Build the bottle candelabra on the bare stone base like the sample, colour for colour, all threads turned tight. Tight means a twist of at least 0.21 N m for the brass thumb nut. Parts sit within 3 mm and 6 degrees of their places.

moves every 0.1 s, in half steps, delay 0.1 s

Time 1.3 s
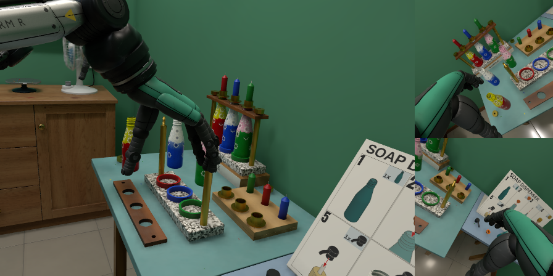C518 R492549361501600501589499545096t515488623i521606624m504606625r487607622l472604602e428521277 L435537468499600500410499456096t515512623i521394624m504394625r487393622l472396602e351526504

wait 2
Li501500500r500511501l500502501
Li502500500m501500500r500542494l502524507
Li502500500m502500500r502564467l506554496
Lr503552448l507561468
Lr502523455l504538454
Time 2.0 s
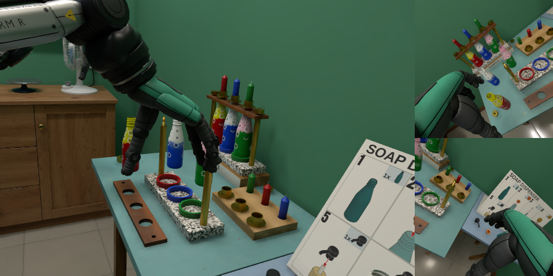C518 R492549361501600501589499545096t515488623i521606624m504606625r487607622l472604602e428521277 L435537468499600500410499456096t515512623i523395624m505394625r488449603l476436606e351526504

Lr501503476l502512463
Ll500500483
Lr500500497
Lr500500498
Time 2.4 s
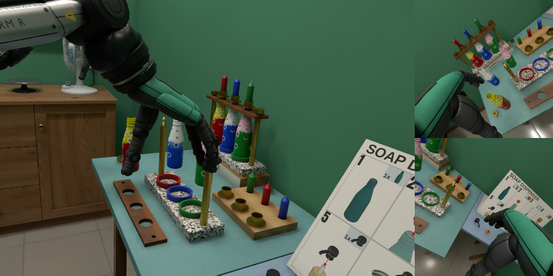C518 R492549361501600501589499545096t515488623i521606624m504606625r487607622l472604602e428521277 L435537468499600500410499456096t515512623i523394624m506394625r490460568l478461561e351526504

Ri501500500r500489501l500498501
Ri502500500m501500500r500458494l502476507
Rm502500500r502436467l506446496
Rm502500500r503449447l507439468
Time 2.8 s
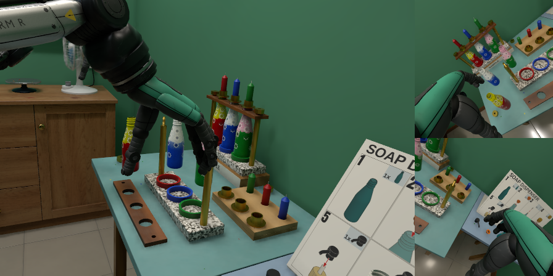C518 R492549361501600501589499545096t515488623i523605624m505606625r488563614l474578609e428521277 L435537468499600500410499456096t515512623i523394624m506394625r490460566l478461560e351526504

Ri501500500r502476456l504462454
Rl502488463
Rl500500483
Rr500501495l501500494
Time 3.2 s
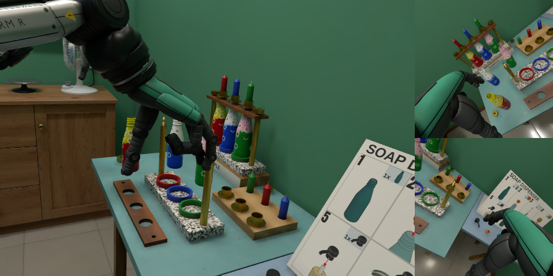C518 R492549361501600501589499545096t515488623i524605624m506606625r490539571l478539563e428521277 L435537468499600500410499456096t515512623i523394624m506394625r490460566l478461560e351526504

R498494500r500500498 L498494499
R498482499r500500498e496484499 L498482499e509498502
R497468497r500500498e493466498 L496468499e513492501
R497456497501500498500r500500498e489448497 L496456499501500498500e510478498
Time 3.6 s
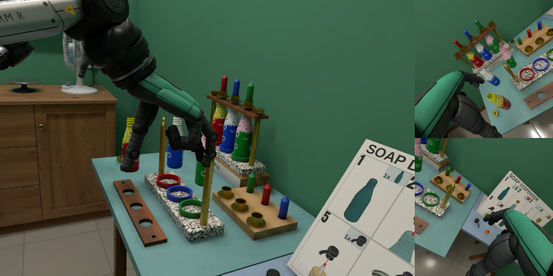C518 R491547361500600501589499545096t515488623i524605624m506606625r490540568l479539560e428520277 L434535468499600500410499456096t515512623i523394624m506394625r490460566l478461560e352526504

R496448499e487436499 L495450497e509470496
R498442499e486430503 L498442499e511464493
R500448500e488434503 L500450500e508464492
R500456500e490440502 L502458500e502466493
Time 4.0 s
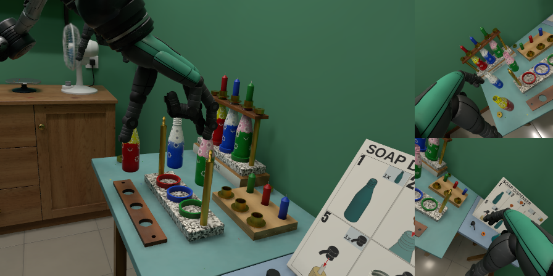C518 R491534360501600501589498545096t515488623i524605624m506606625r490540566l479539559e425504277 L433522467501600500410501456096t515512623i523394624m506394625r490460566l478461560e355518503

R500458502e492442500 L502460500e501464494
R500458500r500501500e492440502 L500458500e498462492
R500458500e490440502 L500456500e498462492
R500460500e492446502 L500460500e498466492
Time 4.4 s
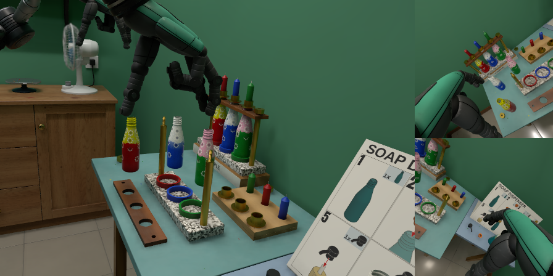C518 R491526360501600501589498545096t515488623i524605624m506606625r490540566l479539559e423494277 L434514467500600500410501456096t515512623i523394624m506394625r490460566l478461560e355513502

R500462500e494448501 L500462502e501468494
R500458500e492444502 L502458501e500464492
R500458500e493444504 L502458500e500464492
R500458500e495448503 L500460500e502466493
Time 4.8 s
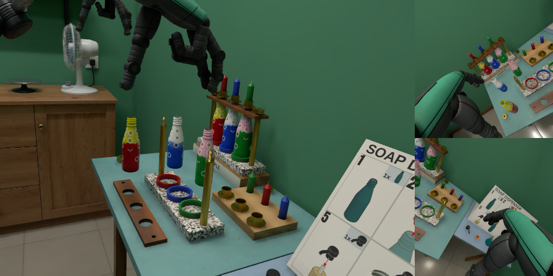C518 R491517360501600501589498545096t515488623i524605624m506606625r490540566l479539559e421480278 L434504468500600500410500456096t515512623i523394624m506394625r490460566l478461560e355503500

R500460502500500500500e497450503 L500462500e504470493
R502460501e497448503 L502460501e506470492
R502464500e497448503 L502462501500500502500e506470492
R502470500e499452502 L502470501e502474493
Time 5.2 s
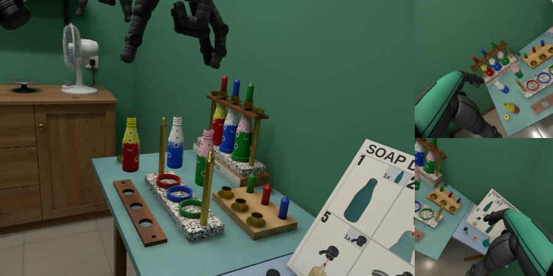C518 R491509361501600501589498545096t515488623i524605624m506606625r490540566l479539559e420469279 L434496468500600500410500456096t515512623i523394624m506394625r490460566l478461560e356497498

R502482501e500466502 L502480500e505488495
R502494501500500502500e502486501 L500494500e509504496
Re502500501
hold
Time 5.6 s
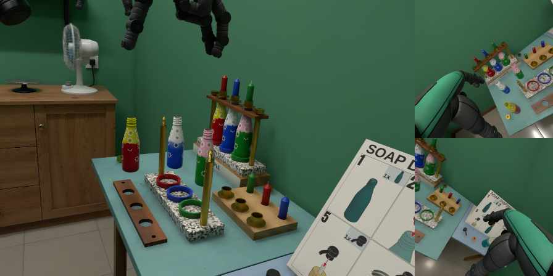C518 R492507361500600501589499545096t515488623i524605624m506606625r490540566l479539559e421464279 L434495468500600500410500456096t515512623i523394624m506394625r490460566l478461560e357496497

hold
hold
L503516503500502500500t500497501i501506501m500503500e487504505
L509540512498504500500t500492501i501511501m500508500e473506509
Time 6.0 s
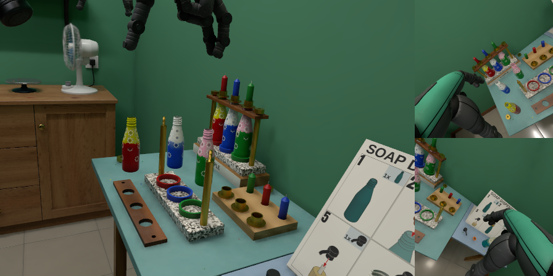C518 R492507361500600501589499545096t515488623i524605624m506606625r490540566l479539559e421465279 L435495468500600500410500456096t515512623i523395624m506394625r490460566l478461560e357496497

L516570523498506500500t500488501i500514501m500512500e466520511
L521588528500510500500t500489500i500512500m500512500
R498500500 L524604529500512500500t500489500i500511500m500512500
L524606529500512498500t500487500i500511500m500512500
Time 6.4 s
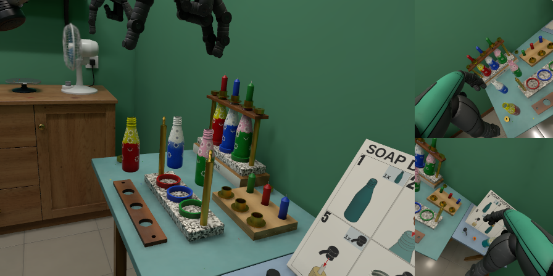C518 R492507361500600501589499545096t515488623i524605624m506606625r490540566l479539559e421464279 L439513473499600500407499462072t515498624i524413625m506409625r490460566l478461560e349503500

L524608529500512498500t500486500i500512500m500512500
L524608531500514500500t500488500i500510500m500512500
L524608531500514500500t500496500i500505500m500505500
R500498500 L524608531501512498500t500497500i500502500m500505500
